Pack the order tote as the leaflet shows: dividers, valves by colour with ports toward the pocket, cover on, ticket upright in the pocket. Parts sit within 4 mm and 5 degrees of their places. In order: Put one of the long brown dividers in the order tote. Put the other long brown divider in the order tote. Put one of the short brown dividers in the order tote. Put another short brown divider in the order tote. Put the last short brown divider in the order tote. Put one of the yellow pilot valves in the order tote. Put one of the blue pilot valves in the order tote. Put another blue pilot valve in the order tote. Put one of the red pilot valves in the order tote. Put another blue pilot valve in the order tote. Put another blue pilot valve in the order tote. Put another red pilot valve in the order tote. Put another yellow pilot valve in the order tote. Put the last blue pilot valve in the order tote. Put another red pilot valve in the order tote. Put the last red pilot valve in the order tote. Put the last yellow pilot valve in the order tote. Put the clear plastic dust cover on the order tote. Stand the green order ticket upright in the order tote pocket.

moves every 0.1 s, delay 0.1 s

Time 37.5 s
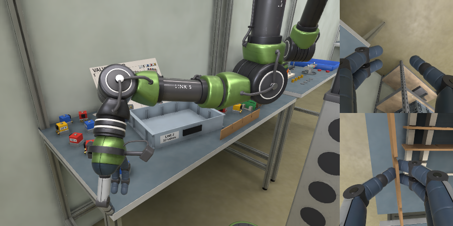C524 R647597565494600507419491557000t500493644i512507646m488507646e629537483 L470593342500600500489500401040t500529645i512472646m488472646e553540386

R429499471500466497500
R430500470499465498500
R430500470499463498500
R430501471499461498500
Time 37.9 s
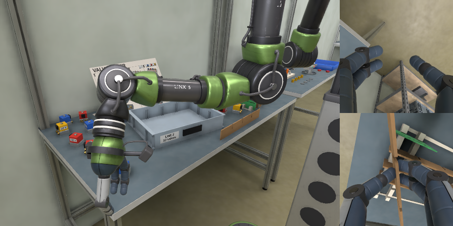C524 R622597555496600504402495521000t500493644i512507646m488507646e625539471 L469593341500600500489500401040t500529645i512472646m488472646e553540386

R429501471499460498500
R429501471499459498500
R429501471498458499500
R430500471498458499500
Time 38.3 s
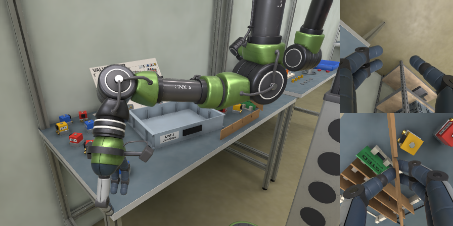C524 R598597546499600501404499473000t500493644i512507646m488507646e625540465 L469593341500600500489500401040t500529645i512472646m488472646e553540386

R430500471498457500500
R429500471498457500500
R429501471497457500500
R429501472497457500500
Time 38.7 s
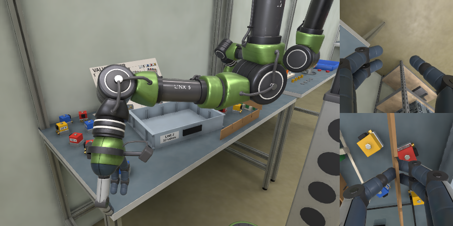C524 R570597535501600498434499425000t500493644i512507646m488507646e622540465 L469593341500600500489500401040t500529645i512472646m488472646e553540386

R429501472497458501500
R429500472496459501500
R429500472496460501500
R429500472496461501500
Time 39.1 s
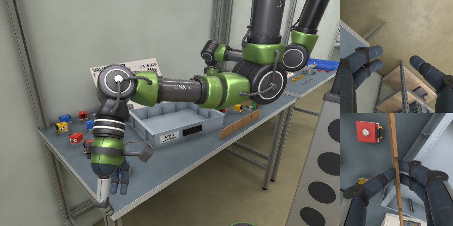C524 R548598526503600496472497404000t500493644i512507646m488507646e614539468 L469593341500600500489500401040t500529645i512472646m488472646e553540386

R429500472496463502500
R429500472496465503500
R429500472496467503500t500523487
R431500472497469502500
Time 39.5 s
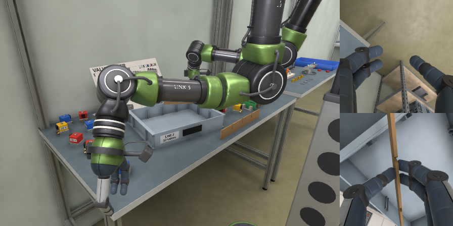C524 R524598517505600493515492401000t500493644i512507646m488507646e602536470 L469593341500600500489500401040t500529645i512472646m488472646e553540386

R434499474497473502500
R443499478497478502500
R455499483498484502500
R471499489498490502500
